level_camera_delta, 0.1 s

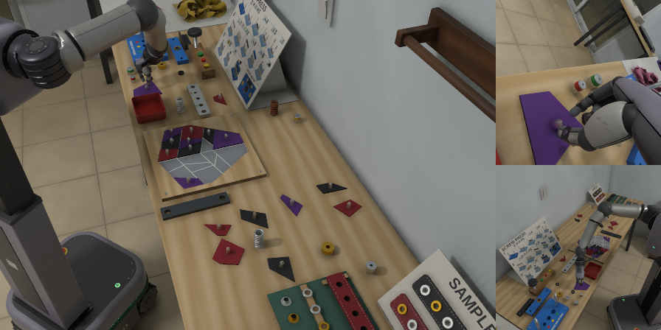R -375 967 1483, 0 100 0, -69 0 72, 9, tips 13 24 105, 13 54 105, 5 37 63, -8 34 56. Base. Camera 1002, -1 68 73, 100 1 0

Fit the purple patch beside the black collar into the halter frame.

R500520500500500500500t500500500i500500500m500500499r500500500
